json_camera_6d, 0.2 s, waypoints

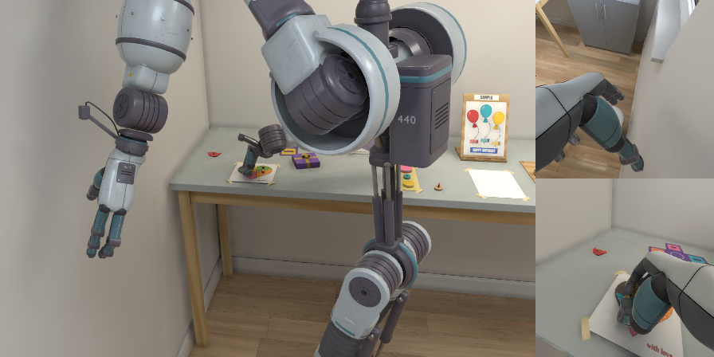R -85 -30 1770, -40 76 51, 6 -53 84, 0, tips 25 44 133, 28 71 136, 9 55 83. L -359 88 979, -55 62 56, -28 -76 58, 119, tips 21 14 152, 30 -130 154, 6 -130 154. Base. Camera 788, -2 -89 -45
{"right": {"position": [-0.085, -0.030, 1.770], "rotation": [-0.915, -0.366, -0.166, 0.061, -0.535, 0.843], "gripper": 0.000, "thumb": [0.025, 0.044, 0.133], "index": [0.028, 0.071, 0.136], "middle": [0.009, 0.055, 0.083]}, "left": {"position": [-0.359, 0.088, 0.979], "rotation": [-0.788, -0.165, -0.593, -0.277, -0.765, 0.582], "gripper": 0.119, "thumb": [0.021, 0.014, 0.152], "index": [0.030, -0.130, 0.154], "middle": [0.006, -0.130, 0.154]}, "base": [0.000, 0.000, 0.000]}

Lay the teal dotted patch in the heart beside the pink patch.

{"right": {"position": [-0.085, -0.025, 1.773], "rotation": [-0.916, -0.365, -0.169, 0.061, -0.540, 0.839], "gripper": 0.000, "thumb": [0.025, 0.047, 0.131], "index": [0.028, 0.068, 0.134], "middle": [0.009, 0.055, 0.083]}, "left": {"position": [-0.359, 0.088, 0.979], "rotation": [-0.788, -0.165, -0.594, -0.277, -0.765, 0.581], "gripper": 0.119, "thumb": [0.021, 0.013, 0.152], "index": [0.030, -0.130, 0.154], "middle": [0.006, -0.130, 0.154]}, "base": [0.000, 0.000, 0.000]}
